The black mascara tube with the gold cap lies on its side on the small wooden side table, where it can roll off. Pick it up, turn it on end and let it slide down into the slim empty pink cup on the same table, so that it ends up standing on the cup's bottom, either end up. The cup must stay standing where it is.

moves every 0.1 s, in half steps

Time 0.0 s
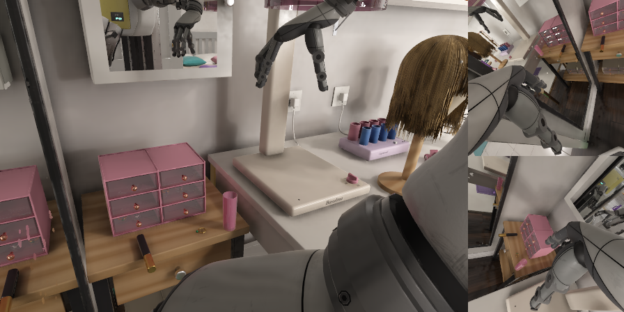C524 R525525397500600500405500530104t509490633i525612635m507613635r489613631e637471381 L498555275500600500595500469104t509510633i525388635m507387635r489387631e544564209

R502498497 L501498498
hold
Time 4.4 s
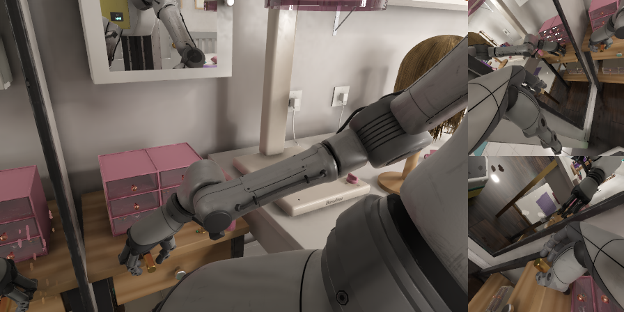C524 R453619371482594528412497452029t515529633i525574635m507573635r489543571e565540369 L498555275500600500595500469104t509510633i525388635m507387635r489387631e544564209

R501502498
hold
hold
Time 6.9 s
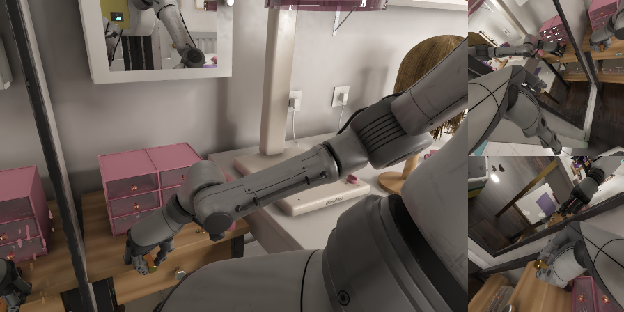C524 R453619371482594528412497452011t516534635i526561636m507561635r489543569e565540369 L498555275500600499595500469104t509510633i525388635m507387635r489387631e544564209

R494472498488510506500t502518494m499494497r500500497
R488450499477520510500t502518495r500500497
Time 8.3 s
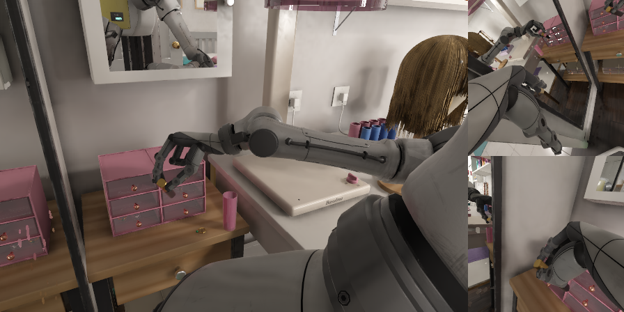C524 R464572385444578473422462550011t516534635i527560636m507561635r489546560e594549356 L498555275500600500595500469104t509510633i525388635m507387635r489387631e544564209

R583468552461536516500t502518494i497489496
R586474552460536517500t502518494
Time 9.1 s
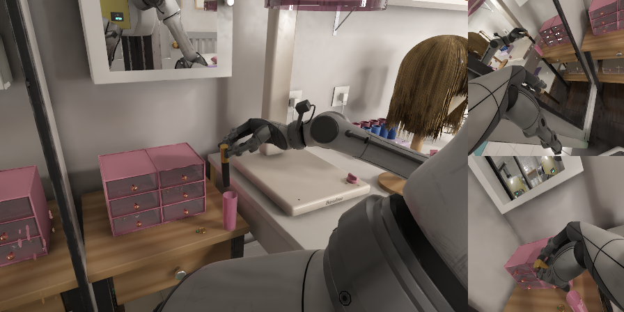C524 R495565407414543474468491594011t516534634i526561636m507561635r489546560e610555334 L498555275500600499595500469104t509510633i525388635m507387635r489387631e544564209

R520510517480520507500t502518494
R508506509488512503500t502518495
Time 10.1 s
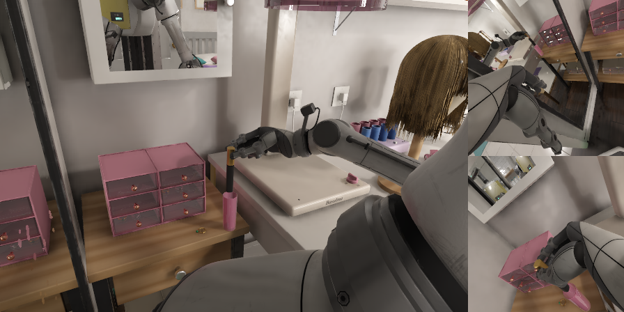C524 R498569410409534477477505597011t516534635i526561636m506561635r489546560e607558330 L498555275500600500595500469104t509510633i525388635m507387635r489387631e544564209

R503518502494500501500t502518494
R501524498t502518494
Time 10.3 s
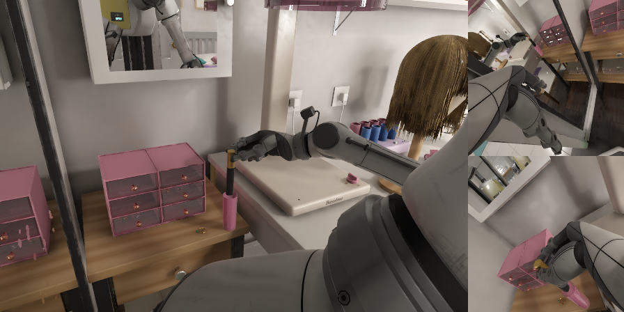C524 R498571411409534476477507597011t516534635i526561636m506561635r489546560e608557330 L498555275500600499595500469104t509510633i525388635m507387635r489387631e544564209

R501534498t502518494
R501544498t502518494
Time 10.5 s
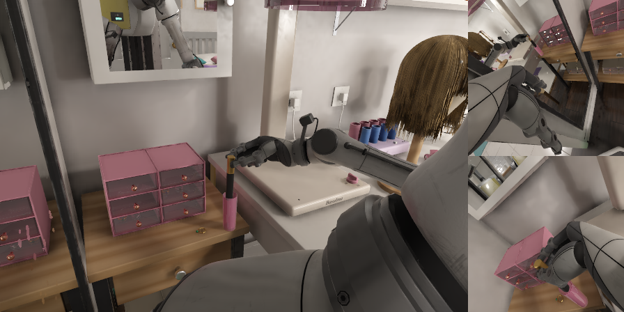C524 R498576411409534476477507597011t516534635i526561636m506561635r489546560e608557330 L498555275500600500595500469104t509510633i525388635m507387635r489387631e544564209

R501550498t502518494m500496498
R502552497t502518494
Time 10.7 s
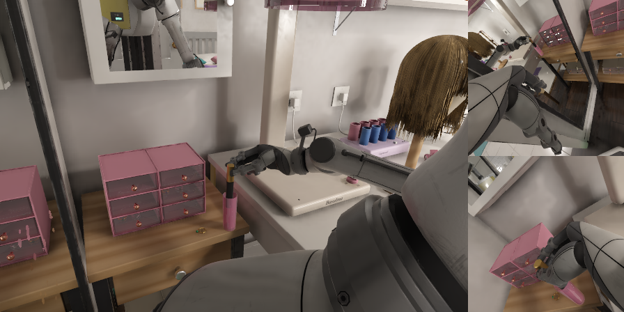C524 R498581411409534476477507597011t516534634i526561636m506561635r489546560e608557331 L498555275500600500595500469104t509510633i525388635m507387635r489387631e544564209

R502548497t502518495i497488496
R502542497t502518495
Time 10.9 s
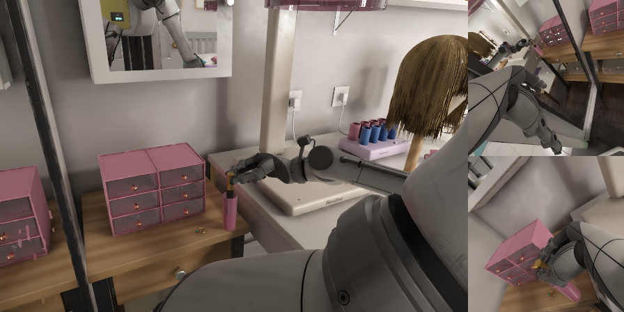C524 R498587410409534476477507597011t516534635i526561636m506561635r489546560e608557332 L498555275500600500595500469104t509510633i525388635m507387635r489387631e544564209

R501532498t502518495
R501524498t502518494
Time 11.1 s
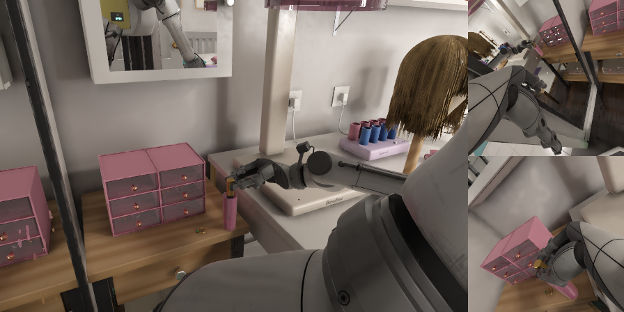C524 R498590411409534476477507597011t516534635i526561636m506561635r489546560e609556333 L498555275500600500595500469104t509510633i525388635m507387635r489387631e544564209

R501514498t502518494
Rt502518494
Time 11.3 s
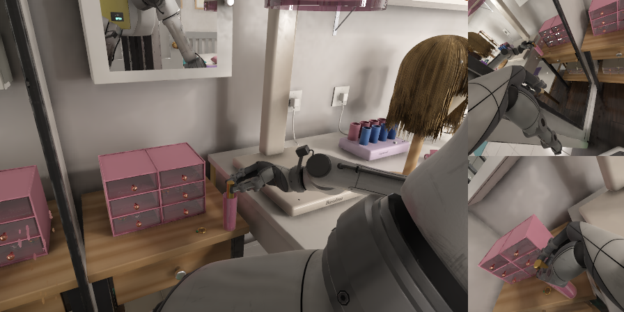C524 R498592411409534476477507597011t516534635i526561636m506561635r489546560e609556334 L498555275500600500595500469104t509510633i525388635m507387635r489387631e544564209

Rt502518494
Rt501518494
Rt501517495m500497499
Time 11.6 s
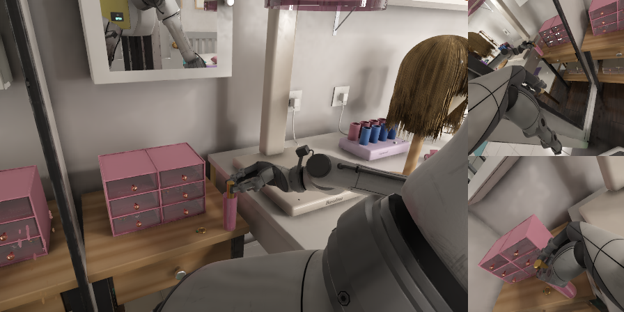C524 R498592411409534476477507597011t516534635i526561636m506561635r489546560e609556334 L498555275500600500595500469104t509510633i525388635m507387635r489387631e544564209

R500496497t501508498i499494498m500498500
R500494497t500499500i500501500m499500500
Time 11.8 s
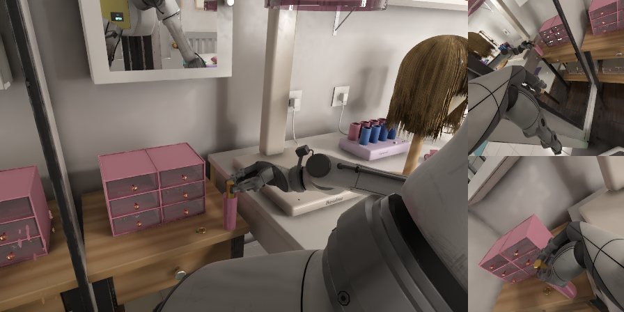C524 R498592411409534476477507597012t516533635i526561636m507561635r489546560e609556334 L498555275500600499595500469104t509510633i525388635m507387635r489387631e544564209

Rm500501500
R502494497
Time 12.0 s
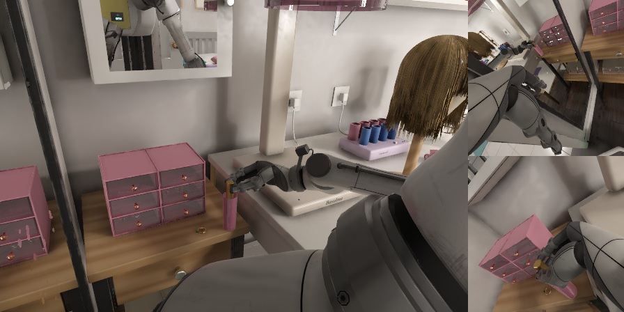C524 R498591411409534476477507597014t515531635i526562636m506562635r489546560e609556334 L498555275500600499595500469104t509510633i525388635m507387635r489387631e544564209

R502492497t500500499i500501500m500502500
R501492498t500499500i500502500m500502500
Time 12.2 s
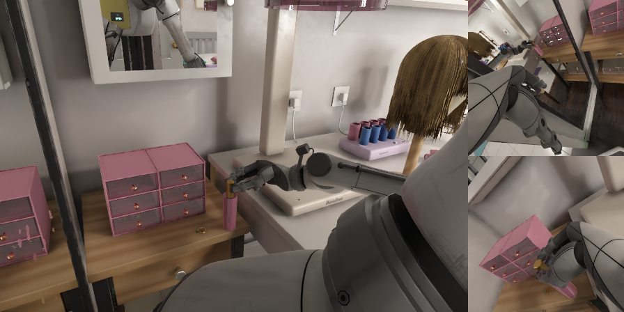C524 R498591410409534476477507597015t515531634i526563636m506563635r489546560e609556334 L498555275500600499595500469104t509510633i525388635m507387635r489387631e544564209

R503484500t499495500i499506500m500506500r500500501
R506470499t499493500i499511499m500509500r500498505
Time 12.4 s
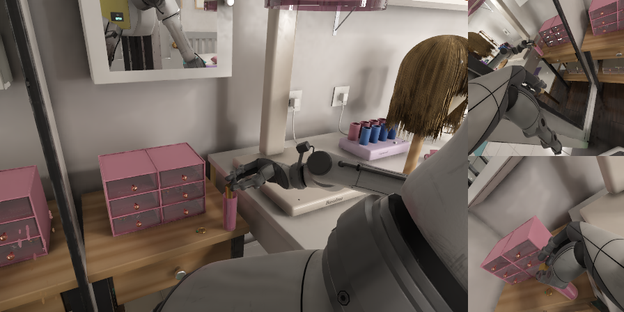C524 R499589411409534476477507597021t515529635i525566636m506566635r489546561e609556333 L498555275500600499595500469104t509510633i525388635m507387635r489387631e544564209

R519448502t499493500i500511499m500510500r501497507
R540426507t500497499r501497507
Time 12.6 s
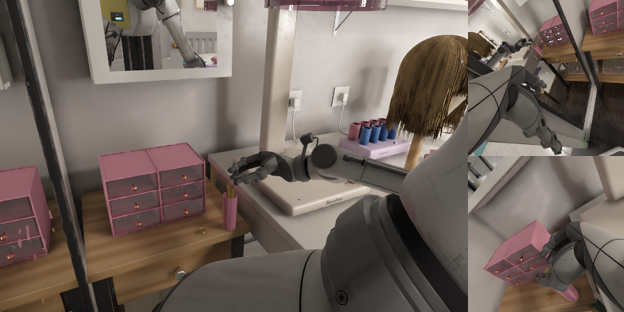C524 R501583411409534476478507597032t514525634i525574635m506572635r489544566e610556332 L498555275500600499595500469104t509510633i525388635m507387635r489387631e544564209

R556422512t500501500r500499506
R566436515
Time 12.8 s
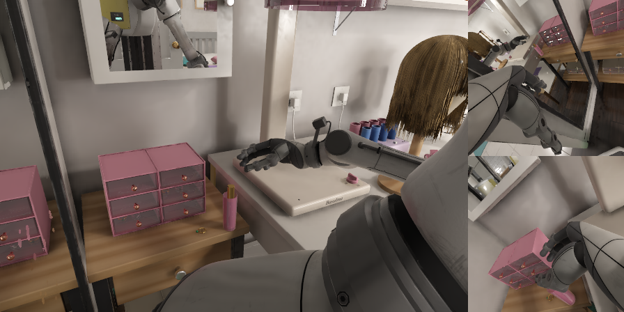C524 R508575413409534477478507597033t514525634i526575635m506574635r489543569e615554332 L498555275500600500595500469104t509510633i525388635m507387635r489387631e544564209

R565454514m500501500r500501503
R556466512t500501500
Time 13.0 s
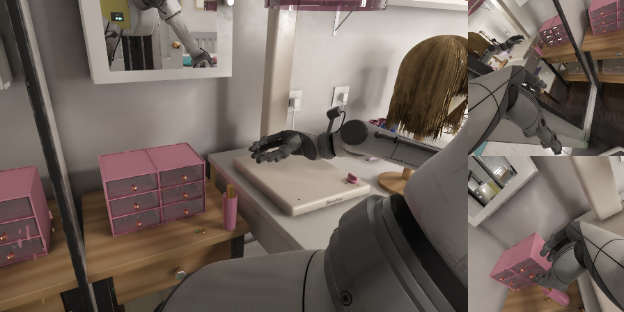C524 R515571415409534477478507597033t515526634i526575635m506574635r489543571e622550334 L498555275500600499595500469104t509510633i525388635m507387635r489387631e544564209

R535480506i500499500r500500501
R514490501
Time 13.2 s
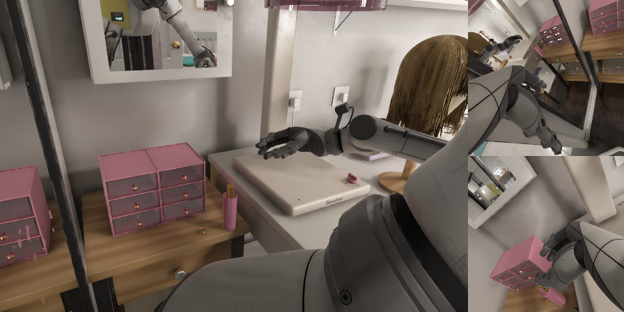C524 R518569415409534476477507597032t515526634i526575635m506575635r489544571e626547335 L498555275500600499595500469104t509510633i525388635m507387635r489387631e544564209

hold
hold
